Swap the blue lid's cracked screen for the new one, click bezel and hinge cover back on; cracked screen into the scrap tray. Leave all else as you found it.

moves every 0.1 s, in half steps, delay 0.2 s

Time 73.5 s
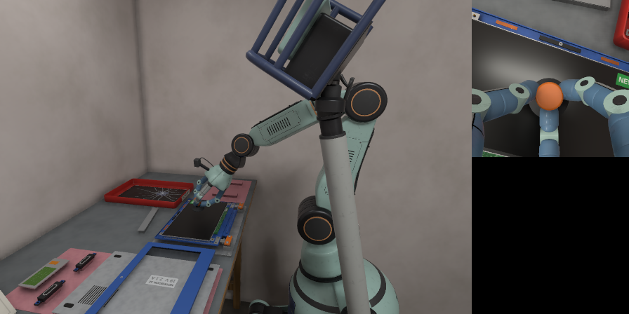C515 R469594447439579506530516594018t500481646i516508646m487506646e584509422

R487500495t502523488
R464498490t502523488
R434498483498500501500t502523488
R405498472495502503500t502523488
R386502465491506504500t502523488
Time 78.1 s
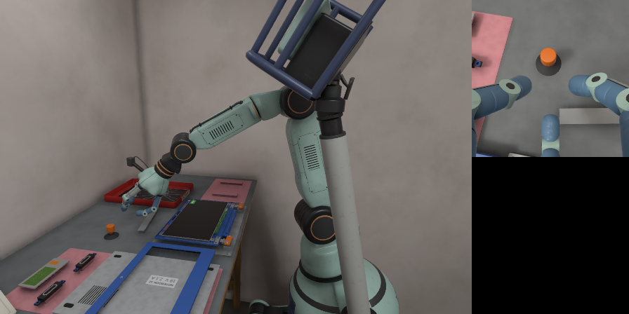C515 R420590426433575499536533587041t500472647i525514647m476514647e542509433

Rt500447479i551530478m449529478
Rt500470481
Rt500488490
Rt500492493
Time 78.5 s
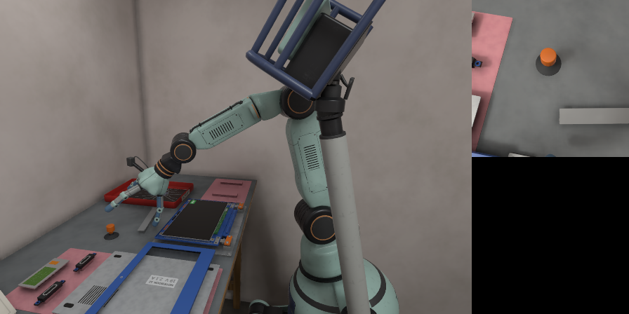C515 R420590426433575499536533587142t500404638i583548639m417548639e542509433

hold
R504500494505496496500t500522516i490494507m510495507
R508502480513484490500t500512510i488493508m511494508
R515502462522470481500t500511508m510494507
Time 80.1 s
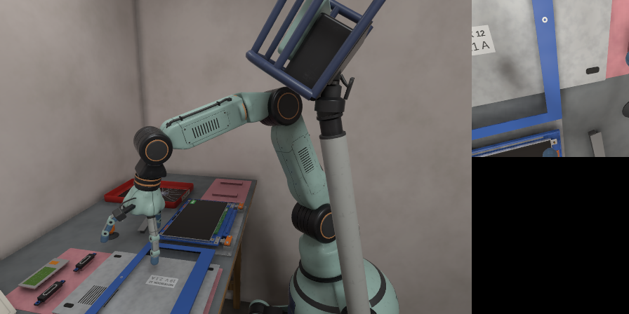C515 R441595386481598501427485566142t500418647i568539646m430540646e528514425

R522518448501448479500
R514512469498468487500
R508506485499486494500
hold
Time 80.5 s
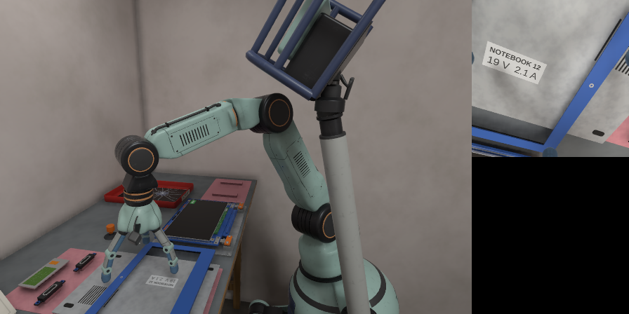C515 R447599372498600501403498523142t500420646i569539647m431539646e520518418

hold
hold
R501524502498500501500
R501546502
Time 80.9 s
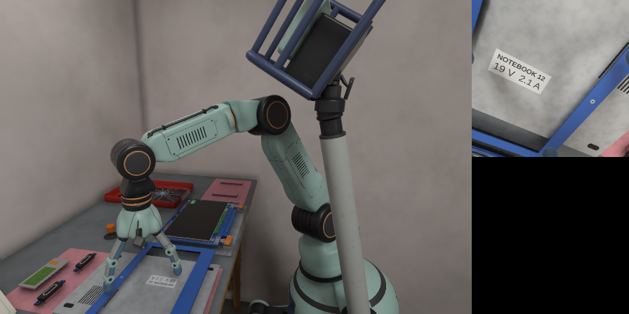C515 R449599370500600500401500517142t500420646i569539647m431539646e519519417

R500546500
R502534499
R502518499
hold
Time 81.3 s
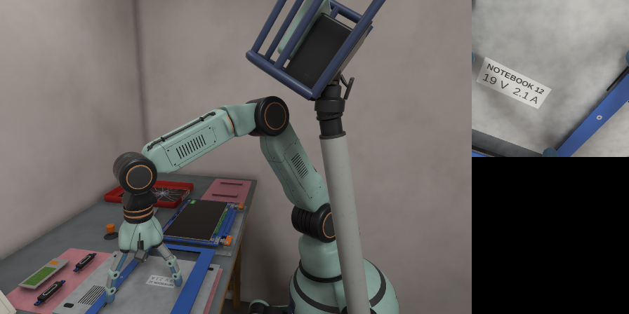C515 R449608370500600500401500517142t500420647i569539647m431539646e518520417

hold
R500504500t500496499i504503498m497502499
R500508500i505503498
R500508500i505503498
R500510500i504503499
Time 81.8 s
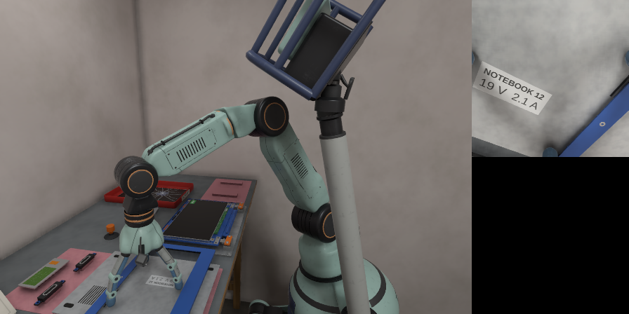C515 R449609370500600499401500517142t500419646i569540647m431540646e518520417

Ri503502499m499501500
hold
Rm499501500
Rt500499500
Rt500494497i504502498m494503497
Rt500490495i506504496m490506494
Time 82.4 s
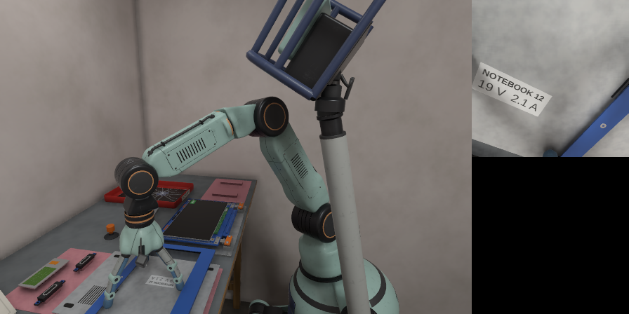C515 R449610370500600499401500517142t500417646i574543645m428541646e518520417

Rt500487493i509505495m489506493
Rt500487492i509506494m489507493
Rt500486491i510508493m491508493
Rt500485491i509510492m494510494
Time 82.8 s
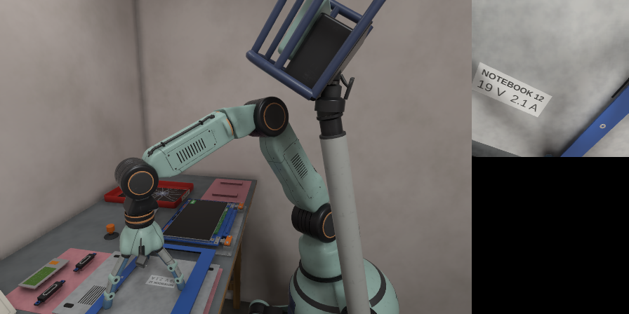C515 R449610370500600499401500517142t500414644i576542644m422542643e518520417

Rt500483492i508511493m497512496
hold
hold
R499506498500500500500i498502500m504502500
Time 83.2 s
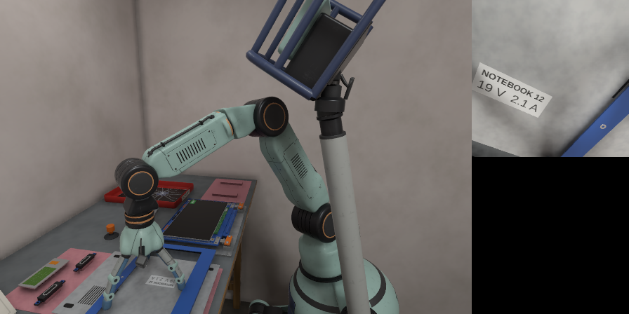C515 R449610370500600499402500517142t500414644i578542644m420543642e518520417

Rm501506498
Rm500509496
Ri498505500m503510497
R502504499
R503490501m503510498
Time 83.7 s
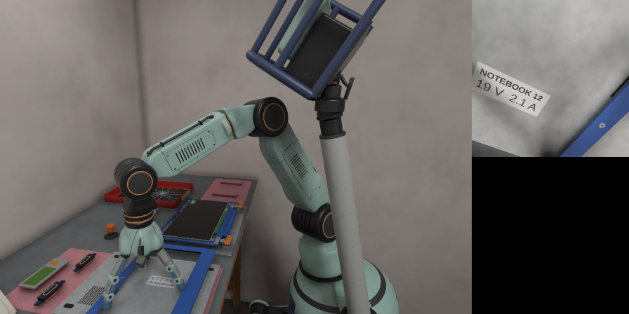C515 R449610370500600499402500517142t500412644i578540644m421541643e518520417

R503472501
R500452500
R498446501
R500462500
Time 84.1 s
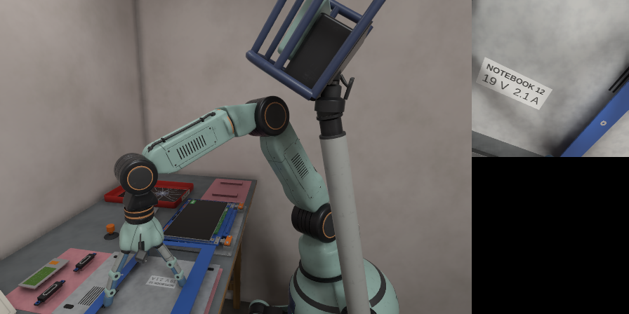C515 R449606370500600499402500517142t500412644i577539645m424543642e518520417

hold
hold
hold
R502496519
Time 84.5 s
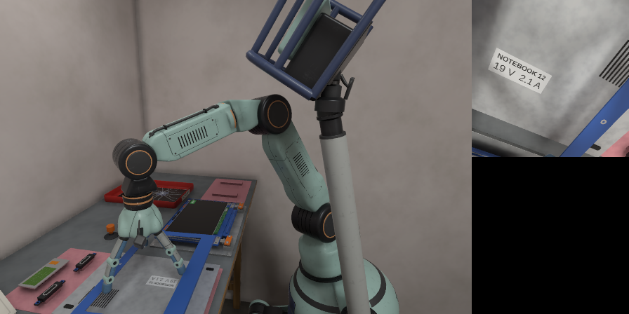C515 R449600370500600499401500517142t500411644i577539645m424543643e520519418

R506492541
R513488569
R518486589
R519488597
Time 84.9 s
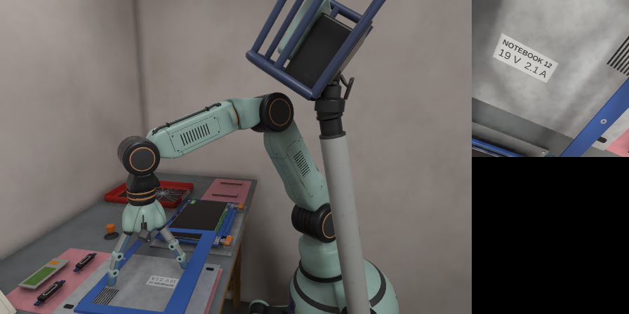C515 R450598376500600499401500517142t500411644i577539645m425543643e522517420

R520492599502500499500
R520498603
R519502601m499501501
R519502601m502500502
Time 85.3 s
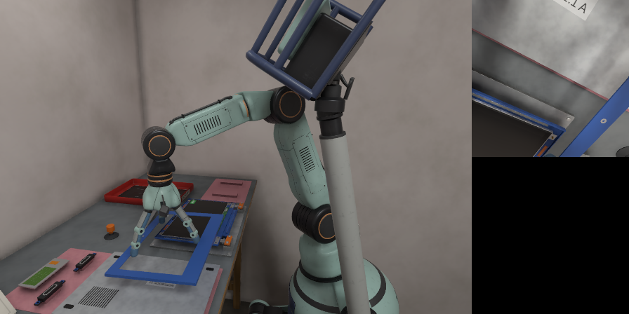C515 R454596397500600499401500517142t500411644i577539645m425543643e531513428

R519504601m504500503
R519504601t500488492i502509497m503504501
R519504601t500489493i503510497m502509500
R519504601i504510496m498513496
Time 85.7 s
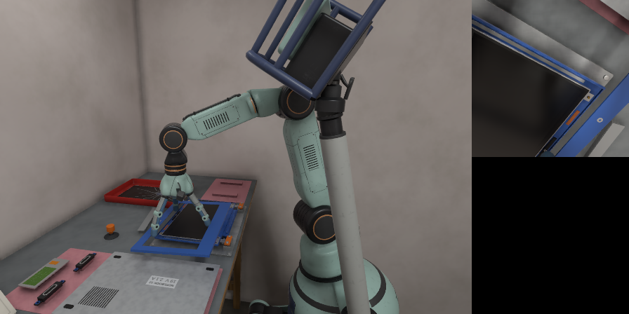C515 R458597420500600499401500517142t500408643i575537646m426539645e540510433

R518504598i504510496m494515493
R516502581
R512502558m495503497
R506500531i503508497m492504495
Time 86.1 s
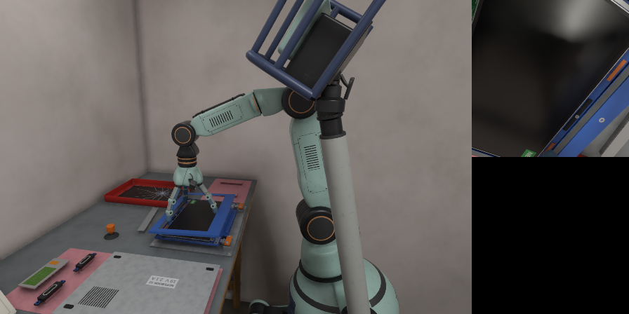C515 R462598441499600499401500517142t500411644i576539645m427542646e544509433

R500500509
Ri506509495m493508494
Rm493512493
R500504500i505508496m493515493
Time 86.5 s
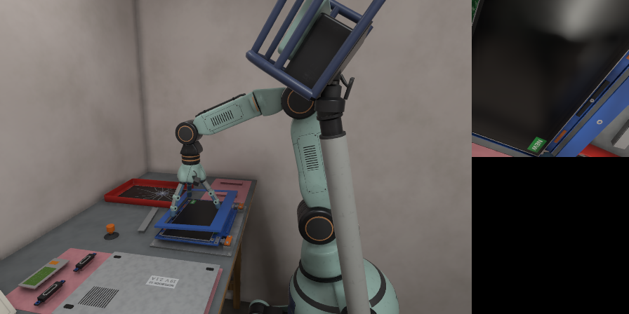C515 R463598447500600500401500517142t500410643i575540646m423539644e545509433

R495520503i503507497m495514494
R492538506500502500500
R492540506
R496530502
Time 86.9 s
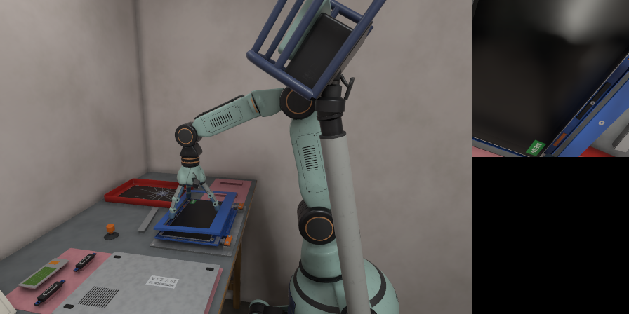C515 R462601448500600500402500517142t500412644i577541645m423542643e544509433

R498514501
hold
hold
hold
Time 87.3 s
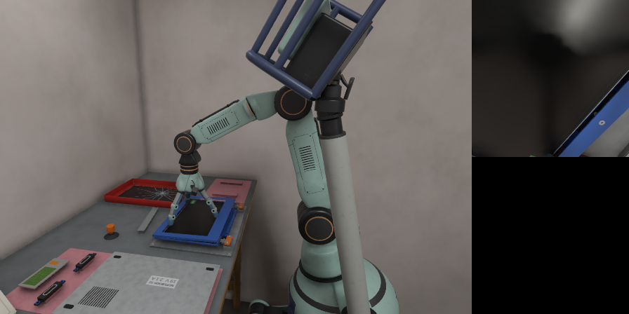C515 R461607448500600500402500518142t500412644i577541645m423542643e540510433

Rt500505502i495501502m504500503
R500498500
Rm505499503
Rt500506502i492496503m506497502
Rt500501500i499500500m502499500
hold
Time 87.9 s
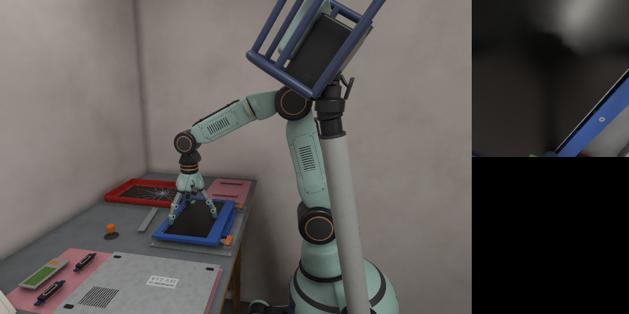C515 R461606448500600500402500518142t500416646i573542646m427542646e540510433

hold
R500500500
R500496500
R500488500
R500488500
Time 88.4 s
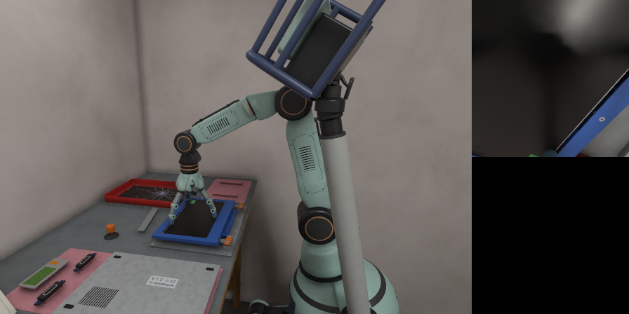C515 R461606448500600500402500518142t500417646i572541646m428541646e540510433

R500494500
hold
hold
Rt500489493i510506493m490506494
R499502498t500483489i514508489m486508490
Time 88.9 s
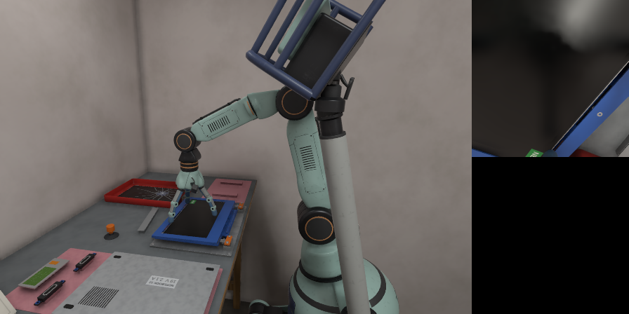C515 R461604448500600500402500518142t500417646i572541646m428541646e541509433

R499504498
R499504498500498500500
R500504500t500498498
R500504500i502501499
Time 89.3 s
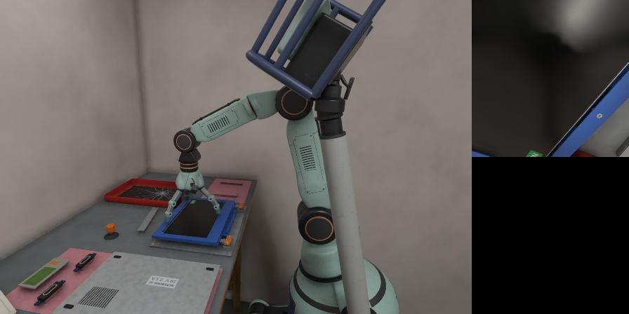C515 R461605448500600500402500518142t500401636i584548637m416548637e541510433

hold
hold
hold
R498510501
R498520501
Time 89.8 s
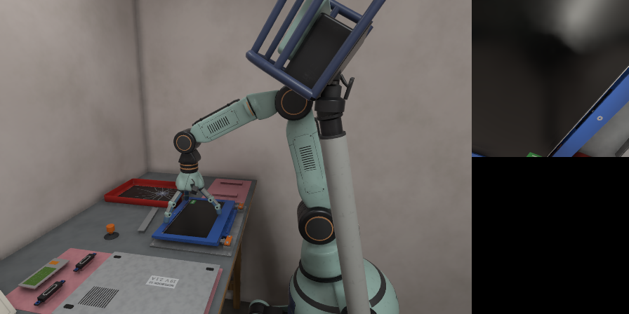C515 R461605448500600500401500517142t500401635i586550635m414549636e541510433

R500520500
R502514499
R508506498500504500500
R514506496500508500500i499499500
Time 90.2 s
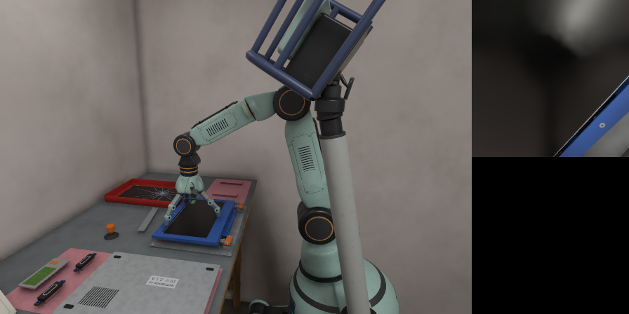C515 R461609448500600500402500517142t500401635i587550635m414549636e539510434

R511506499500504500500
R505504502500498500500t500502501i497498502m504497502
R498504501502492499500t500506504i492496506m509495506
R497506499502488499500t500509505i488493507m513493507
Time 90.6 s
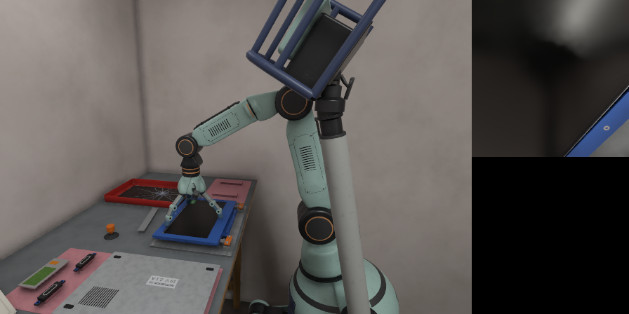C515 R463609448499600500402500520142t500400634i587550634m414550635e541510433

R496506497t500510506i487492509m515493508
R498508496500498500500i488492507m513495506
R499514498499502498500t500506503i493496504m508498504
R500520500499504498500t500503502i496497502m504500502
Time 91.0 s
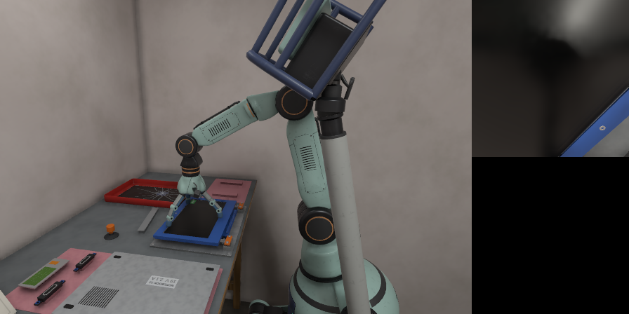C515 R462608448499600500401499515142t500403636i583549637m417545638e541510433

R501526502t500502501i498499501m502501501
R500530500t500501501i499500501m500501500
Rt500500501i500501501m499502500
R502528499t500501501m499501500
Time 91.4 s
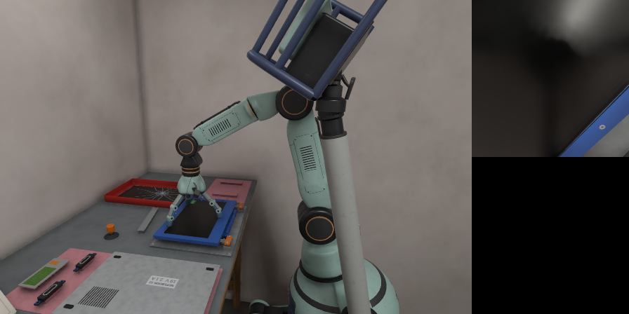C515 R462608448499600501401499517142t500403636i584547636m418546638e541510433

R502514499i498500501m501500500
R500500500i499500500m500501500
R500488500t500501501m499500500
R500480500i500501500m498501500
R500484500t500497499i503502499m496502498
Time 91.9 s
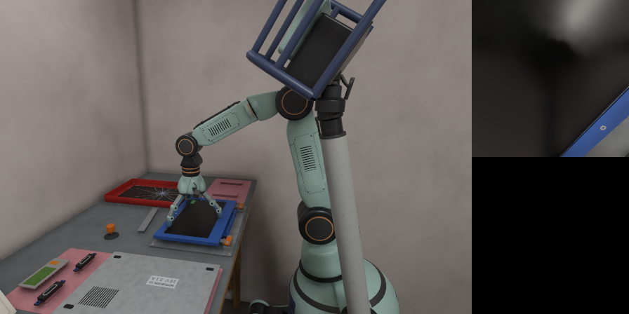C515 R462608448500600500401500517142t500403636i584548637m418547637e541510433

Rt500497498i503502498m497502498
hold
hold
R495500503
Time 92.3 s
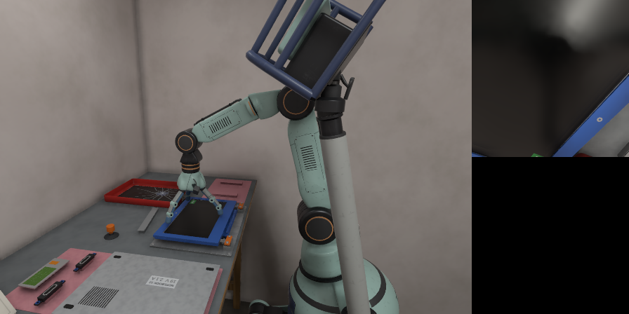C515 R462605447500600500402500517142t500401636i586550636m415549636e542509433

R490500502
R492500502
hold
hold
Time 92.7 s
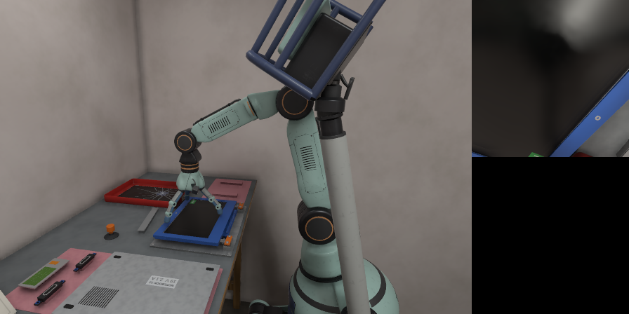C515 R461605448500600500402500517142t500400635i586550635m414550635e541510433

R500512500
R500522500
R500522500
R500514500
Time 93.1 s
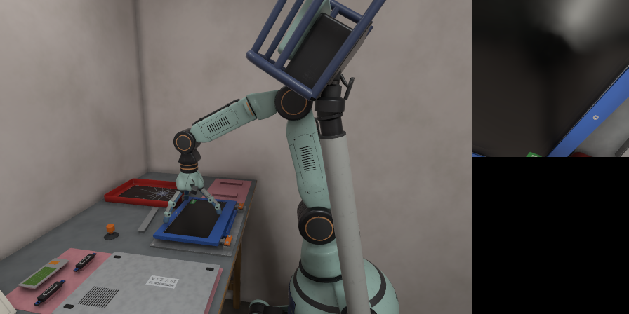C515 R461606448500600500402500517142t500400635i587550635m414550635e540510433

R500508500500506500500
R502506499500510500500i499499501
R503506501t500501501
R502506504500500500500i497500502m501498501
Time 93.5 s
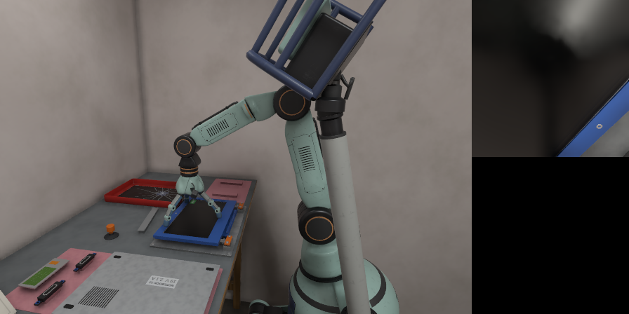C515 R461609448499600500402500519142t500399634i588550634m414551635e539510434

R496506502500490500500t500502501
R494506501500486500500i496500502m501498501
R495506498t500503502m502499501
R497506495502500499500
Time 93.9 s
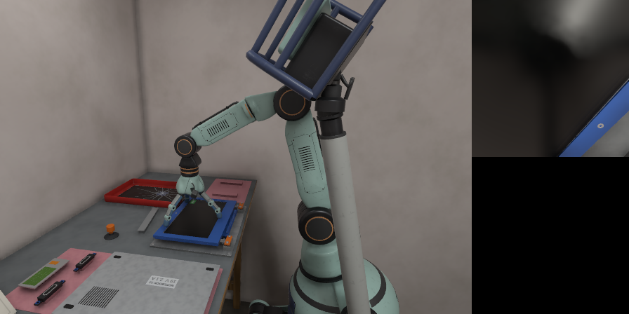C515 R461609448499600500402499518142t500399634i588550634m413550634e539510434

R501510497502504499500t500504503i498498502
R503516501499506498500m503500502
R503520501
R502524499t500505503
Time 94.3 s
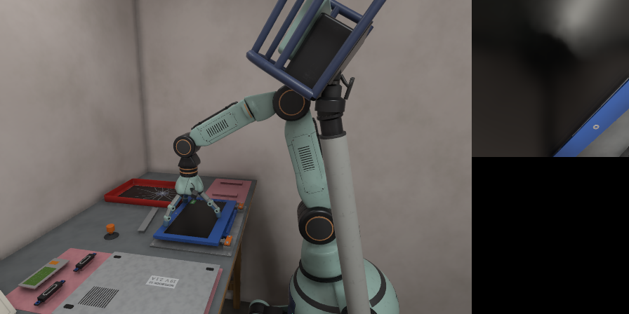C515 R460609448499600500401499516142t500399634i586551634m413549634e539510434

Ri496498503
hold
R500510500t500506504m503497503
R500496500
R500484500i495497504
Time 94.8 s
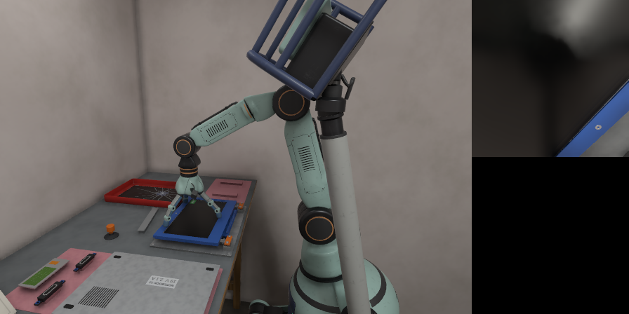C515 R461609448500600500401500517142t500399634i587550634m413551634e539510434

R502478499i496498503m502497502
R502484499t500498499i500501500m499500500
Rt500496497i502501498m498501498
Ri503502498
